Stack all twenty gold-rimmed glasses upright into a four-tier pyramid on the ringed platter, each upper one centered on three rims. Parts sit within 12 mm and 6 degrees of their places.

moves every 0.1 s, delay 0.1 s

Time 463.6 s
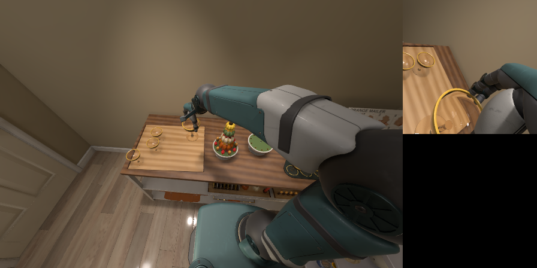C550 R495610360499600500460500592075t515501624i521591626m504590625e544530258

R560498501500514499500
R560498501500515499500
R561499500500515499500
R561499500500515499500
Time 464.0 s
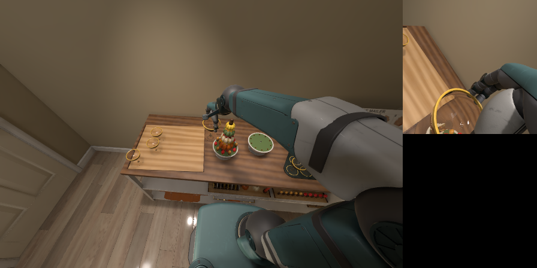C550 R516609360499600500478500597075t515501624i521591626m504590625e546530250

R561498500500516499500
R561498500500516499500
R562498500500516499500
R562498500500516499500
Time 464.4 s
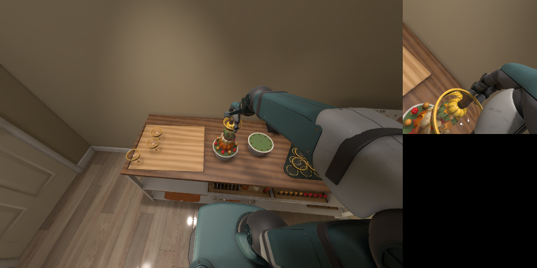C550 R540609360499600500501500600075t515501624i521591626m504590625e545530246

R562498500500516499500
R562498500500516499500
R562498499500515499500
R562499499500515499500
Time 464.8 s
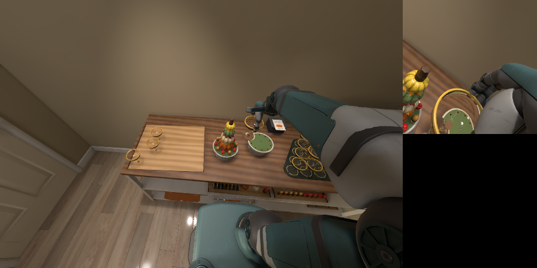C550 R565608360499600500524500597075t515501624i521591626m504590625e543530249

R562498499500515499500
R562498498500514499500
R562498498500513499500
R562499498500513499500
